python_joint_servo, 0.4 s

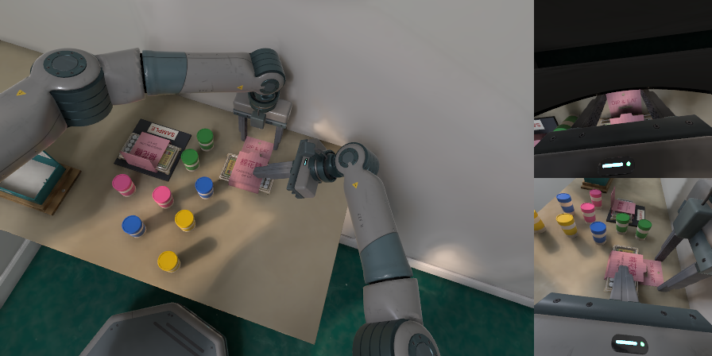R joints 63 23 -69 67 -69 71 -75, 664 5 836, -21 73 -65, 96 28 0, 0. L joints 81 9 -93 52 -95 81 -119, 757 64 812, 0 0 -100, 28 -96 0, 80. Torso joints 687. Base. Camera 356 -167 1566, 38 18 -91, 54 -84 6
right.servo_j([1.104, 0.395, -1.209, 1.167, -1.208, 1.244, -1.316])
right.gripper.move(0.000)
left.servo_j([1.407, 0.154, -1.627, 0.916, -1.653, 1.405, -2.081])
left.gripper.move(0.080)
torso.move(0.687)
base.move(0.000, 0.000, 0.000)

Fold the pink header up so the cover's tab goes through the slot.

right.servo_j([1.103, 0.394, -1.214, 1.167, -1.213, 1.243, -1.315])
left.servo_j([1.419, 0.157, -1.624, 0.928, -1.648, 1.418, -2.074])
left.gripper.move(0.077)
